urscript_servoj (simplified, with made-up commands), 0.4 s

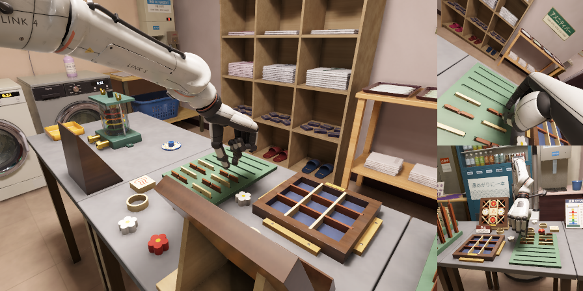R joints -14 19 93 -35 40 27, 731 129 72, 1 -2 -100, 99 -14 1, 1, tips 21 50 176, 23 84 178, 9 62 106, -14 57 94, -30 56 85. Torso joints 303. Base. Camera 237 -324 416, 64 65 -40, 71 -71 -2
servoj([-0.2376, 0.3370, 1.6303, -0.6086, 0.6905, 0.4797])
rq_move(252)
set_thumb([0.021, 0.050, 0.176])
set_index([0.023, 0.084, 0.178])
set_middle([0.009, 0.062, 0.106])
set_ring([-0.014, 0.057, 0.094])
set_little([-0.030, 0.056, 0.085])
set_torso([0.303])
set_base([0.000, 0.000, 0.0000])

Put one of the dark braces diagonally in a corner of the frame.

servoj([-0.2312, 0.3521, 1.6492, -0.5322, 0.6329, 0.4126])
set_ring([-0.014, 0.057, 0.093])
set_little([-0.030, 0.056, 0.084])
